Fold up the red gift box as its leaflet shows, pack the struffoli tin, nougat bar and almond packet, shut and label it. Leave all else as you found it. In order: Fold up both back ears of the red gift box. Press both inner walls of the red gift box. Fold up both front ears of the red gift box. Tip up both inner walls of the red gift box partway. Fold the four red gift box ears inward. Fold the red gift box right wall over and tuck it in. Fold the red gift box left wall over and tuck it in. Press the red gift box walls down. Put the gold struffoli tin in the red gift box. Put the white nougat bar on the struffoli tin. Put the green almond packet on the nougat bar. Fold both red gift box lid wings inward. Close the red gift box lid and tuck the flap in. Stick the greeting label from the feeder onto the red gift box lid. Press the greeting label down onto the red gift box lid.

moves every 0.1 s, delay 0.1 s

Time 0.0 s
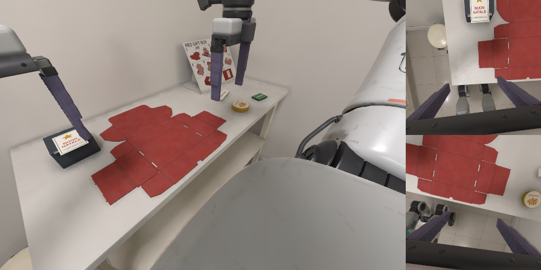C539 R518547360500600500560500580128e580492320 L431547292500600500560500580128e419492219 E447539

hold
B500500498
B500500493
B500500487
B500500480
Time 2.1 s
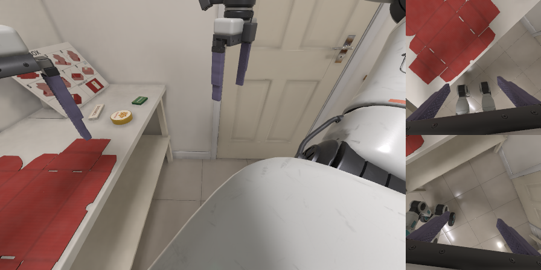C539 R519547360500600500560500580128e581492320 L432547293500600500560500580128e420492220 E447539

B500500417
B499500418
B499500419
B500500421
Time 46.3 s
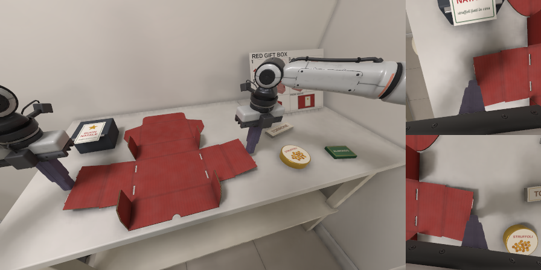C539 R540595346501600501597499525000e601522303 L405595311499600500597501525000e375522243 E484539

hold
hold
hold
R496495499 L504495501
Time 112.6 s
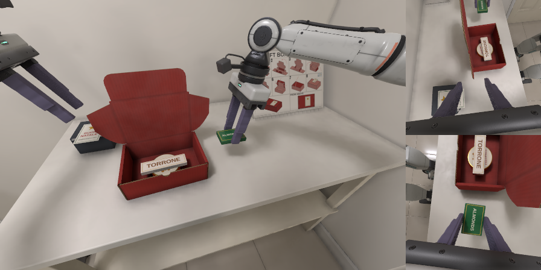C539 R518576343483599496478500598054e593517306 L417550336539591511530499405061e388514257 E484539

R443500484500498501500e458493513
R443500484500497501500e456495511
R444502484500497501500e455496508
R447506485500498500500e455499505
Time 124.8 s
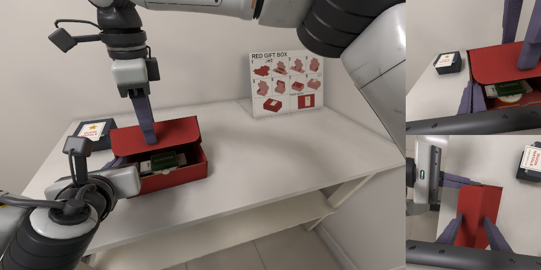C539 R466559326499600501470499595058e538498304 L444577320474549584596501529002e399502261 E484539

R497515513489500497500
R498510509491500497500
R499507506495501498500
R500506504498501499500
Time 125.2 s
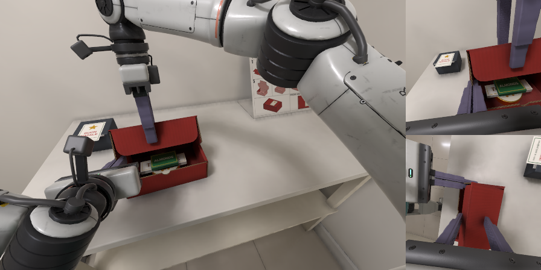C539 R465564330505599485470516594058e527508305 L444577320474549583596501529002e399502261 E484539

hold
R501504502
hold
L501499500500501500524
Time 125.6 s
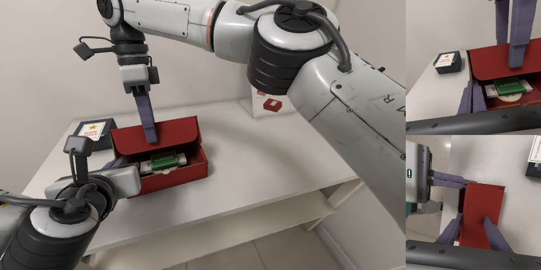C539 R464565330505598483471518594058e525509304 L444577320474549583596501529002e399502261 E484539

hold
hold
hold
hold
hold
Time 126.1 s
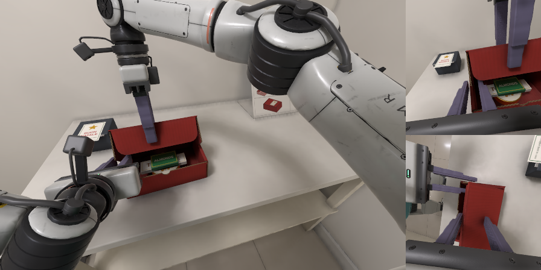C539 R464565330505598483471518594058e525509304 L444577320475549584596501528026e399502261 E484539

hold
hold
L500501499499499499500
L502501495495499498500
L503501489490499496500
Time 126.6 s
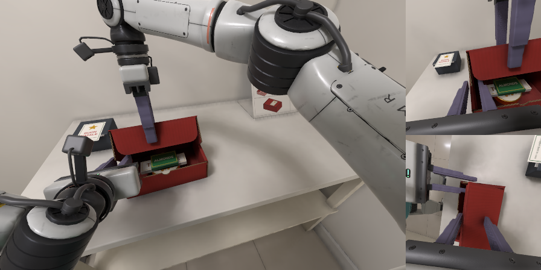C539 R464565330505598483471518594058e525509304 L444577320475549583596501528026e399502260 E484539

L502501481484498495500
L498500477480498494500
L487498478481499493500
R501503501501500500500 L476497481485500494500e467501458
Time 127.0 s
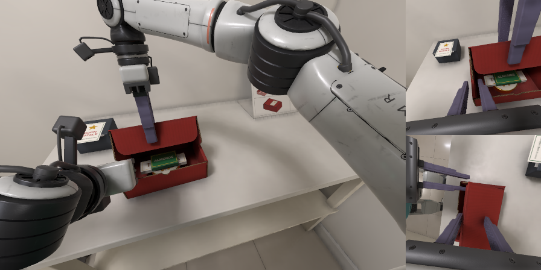C539 R464565330505598483471518594058e525509304 L444577311478571567595501531026e389499249 E484539

R501505500504500501500 L467496484488500496500
R502508498507500502500 L463495486491500497500
R503512496512500504500 L461495487495500498500
R504516494515500505500e534481503 L461496488497500500500
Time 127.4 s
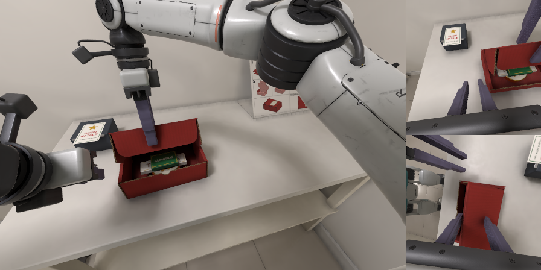C539 R464566330504599488470512595058e529507306 L431575305483581556595499531026e378502233 E484539

R504518493517500506500e531480499 L463496489
R504519493518500506500e525483497 L466496491
R504519494517500505500e518486495 L475497493
R504517495514500504500e511488495 L484498496
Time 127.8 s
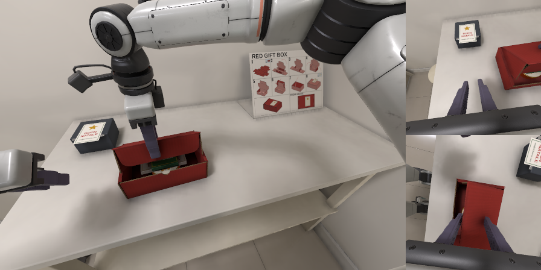C539 R466573327495599515470484594059e543499305 L415573300484583554595499530026e369513215 E484539

R503513497509500503500e506492496 L493499499
R503509498505500502500 L498500500
R502506499
hold
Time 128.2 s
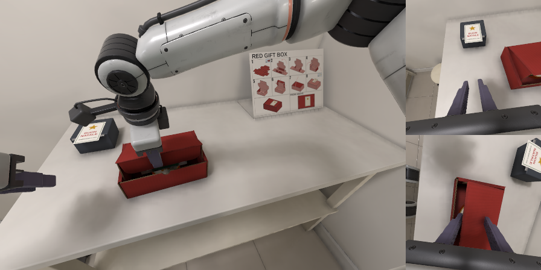C539 R466577325489594532471466590059e546494303 L411572298483583553595500530026e368516211 E484539

hold
R502503499489500496531 L499501504500503504500
R502504499481501493500 L498502509500507509500
R501505498480501494500 L496503515501513515500
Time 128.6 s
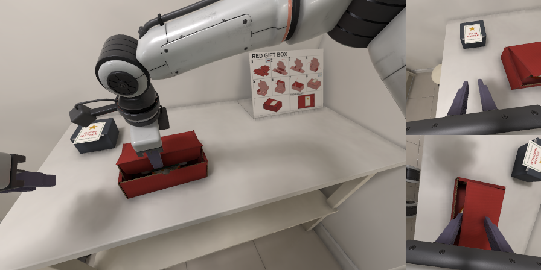C539 R466577325491596527471471591059e545496304 L411572299482582554596502529026e368515212 E484539

R502507497483500495500 L495504520501518521500e506489517
R501504498486500496500 L495504523501520524500e507488520
R501505498488500496500 L496503525501521526500e503497521
R501507499490500497500 L495504525501522526500e502505519
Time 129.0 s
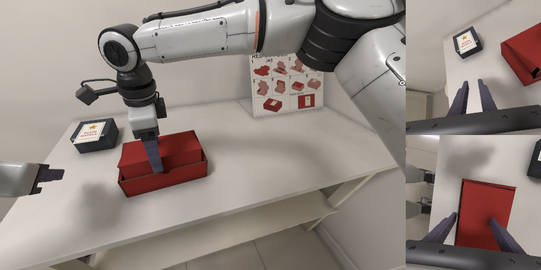C539 R466578324498600503470496595090e541503308 L409574307473575560595531505026e370511219 E484539

R501508500493500498500 L496504525502522526500e499511515
R501508500 L496504525502522526500e498514512
R501510500 L497504525502522526500e498514509
R501509500 L497504526502522526500e497516506
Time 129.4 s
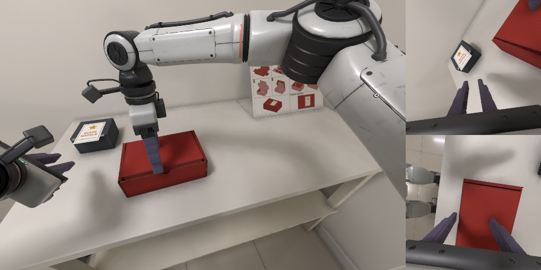C539 R467581323502600494470506595090e538507309 L407576318468561572572565477026e370515227 E484539

R501508501 L497506527501521526500e495520505
L495509529501520524500e496523504
L494512530501518521500e497520503
L495511524501513515500
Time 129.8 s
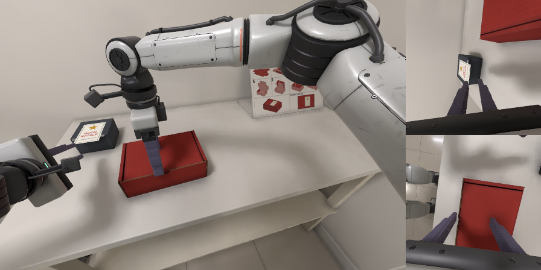C539 R466582323501600495470505595089e538508309 L405579332472547584527588460026e369525230 E484539

L496507517501508509500
L498504509501504504500
L499502503500502501500
hold
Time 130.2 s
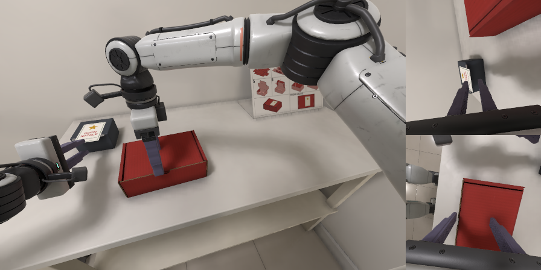C539 R467582323501600495470505595089e538508309 L404582338476542587511591459026e369527231 E484539

hold
hold
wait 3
L500501502
hold
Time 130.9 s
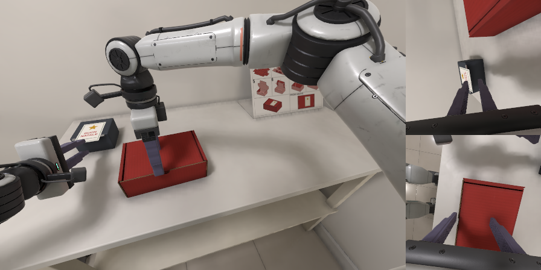C539 R467582323501600495470505595089e538508309 L404582338476542587511591459026e369527231 E484539

hold
hold
R501501500 L498501504
R502496501 L497501508
R505489504 L496500513500501500500
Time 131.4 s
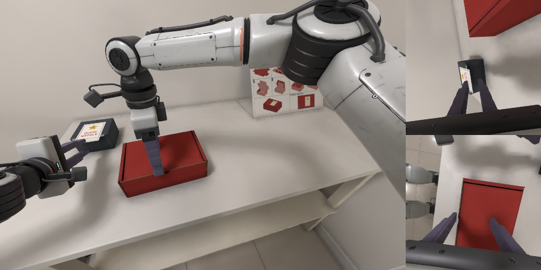C539 R467582323501600495470505595090e538508309 L404582339476542587511591459026e369527231 E484539

R510482507500500500500 L495499516500502500500
R519483514501500500500e517490499 L495500517
R529487522502500501500e526490501 L496501515
R536490527502501501500 L498500511
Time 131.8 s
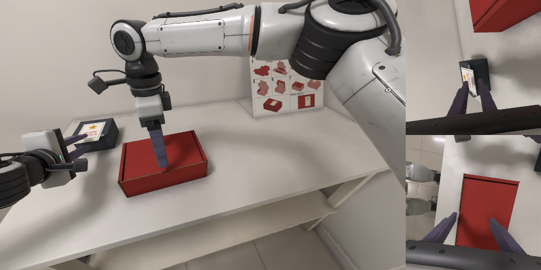C539 R471576327502600495470505595090e542505309 L402582345478543588511590459026e370526234 E484539

R540492530503501501500 L499499507
R539493529503500501500 L499500504
R536493527503500500500e528498499
R527494520502500500500e519497498
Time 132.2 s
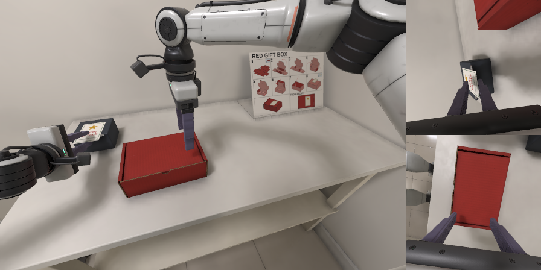C539 R488572339499600499470501595090e557504310 L401582349478543588511590459026e371526236 E484539

R517496513502500500500
R509499507
hold
hold
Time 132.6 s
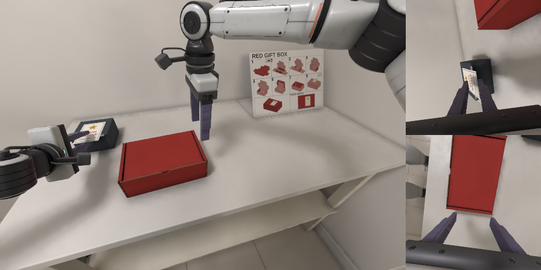C539 R497570345499600502470498595090e564503309 L401582349478543588511590459026e371526236 E484539

hold
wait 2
L500500499
hold
hold
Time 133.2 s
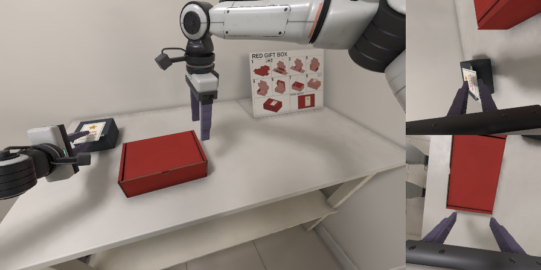C539 R497570345499600502470498595090e564503309 L401582349478543588511590459026e371526236 E484539

hold
R500500500500500500462 L500500500500500500474
hold
hold
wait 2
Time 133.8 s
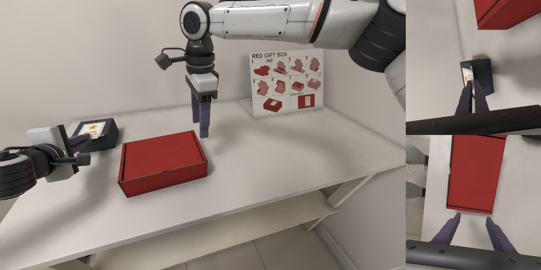C539 R497570345499600502470498595058e564503309 L401581349478542588510591459001e371526236 E484539

hold
L500504498
L501501497
L501496496
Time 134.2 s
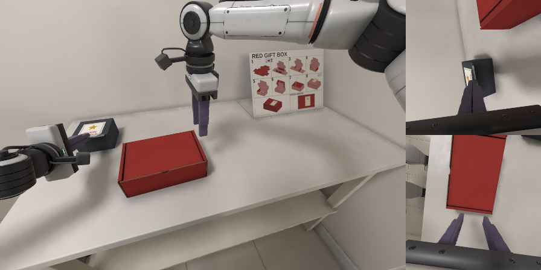C539 R497570345499600502470498595052e564503309 L401581349478541588510591460000e371526236 E484539

L502488494e500490495
L501481493
L501477493
L502474494
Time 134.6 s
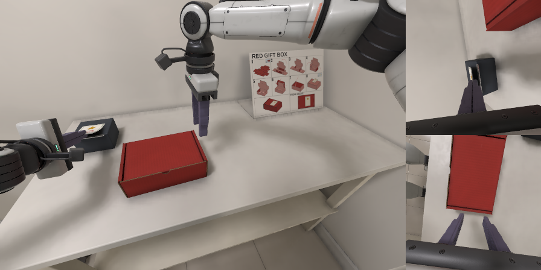C539 R497570345499600502470498595052e564503309 L401575346478543588511591459000e370523233 E484539

L502470495
L504469494
L510471492498500500500e504482495
L520476489497499499500e507478501
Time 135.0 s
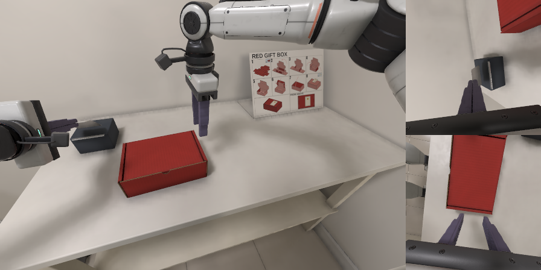C539 R497570345499600502470498595052e564503309 L403562343478543588511590458000e370518229 E484539

L530482484495499499500
L540490479494499498500
L547496477493498498500
L552499478494498499500e526473529
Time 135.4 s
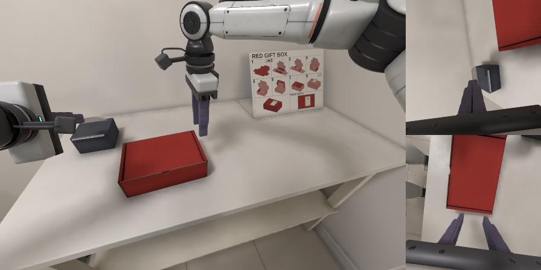C539 R497570345499600502470498595052e564503309 L418555336478550584513587452000e374509231 E484539

L554502481e532474533
L554504486500499500500e538478538
L555506491503499501500e546483544
L554508494505499501500e552489545
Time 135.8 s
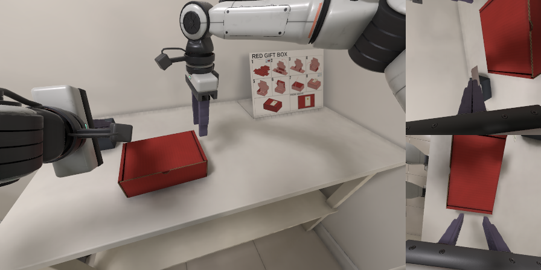C539 R497570345500600502470498595052e564503309 L445556328476552582514586450000e394496251 E484539

L551509497506499501500e555495542
L547509500506499501500e554500536
L541510502504500501500e549504528
L534510503503500501500
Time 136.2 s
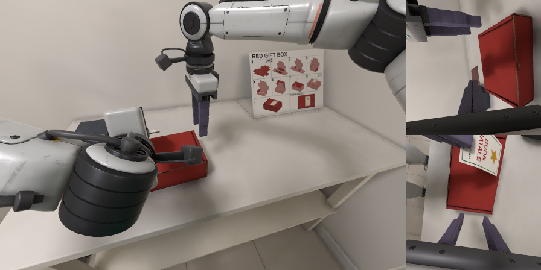C539 R497571345500600502470498595052e563503309 L463560327473545585513589457000e412495264 E484539

L526510504
L519508504
L512505503
L507503502
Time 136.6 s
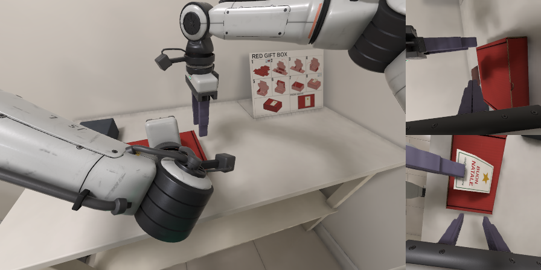C539 R497571345499600502470498595052e564503309 L474564328473543586513590459000e426498272 E484539

hold
hold
hold
L500503500
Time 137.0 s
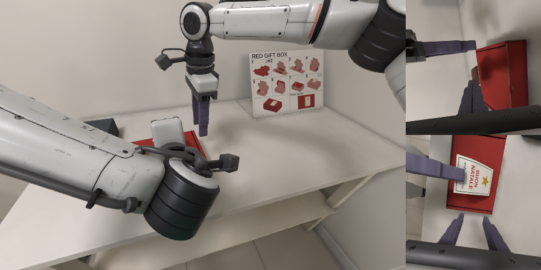C539 R497571345499600502470498595052e564503309 L475564329473543586513590459000e428499272 E484539

L500506500
L500509499499500500500
R499501500 L500512498
R492502497 L501514497498500499500
